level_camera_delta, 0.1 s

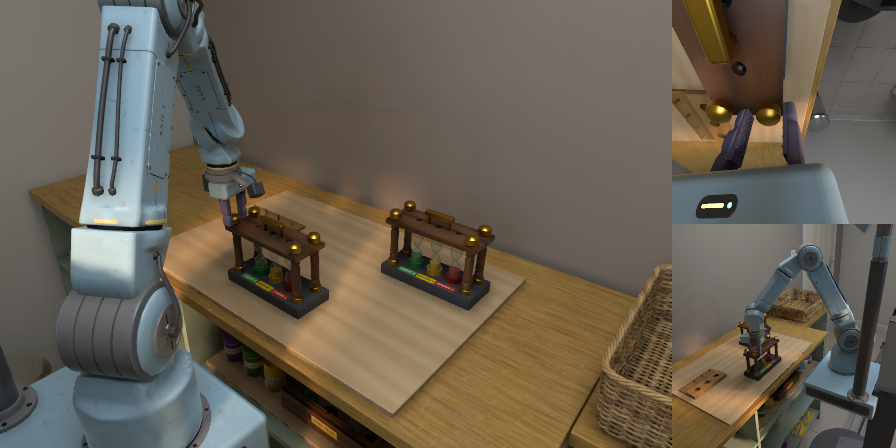R -219 446 905, 1 100 -1, -46 -1 -89, 36. Base. Camera 614, 0 45 89, 100 1 0

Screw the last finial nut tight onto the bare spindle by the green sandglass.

R508500498500446502500 B500500500
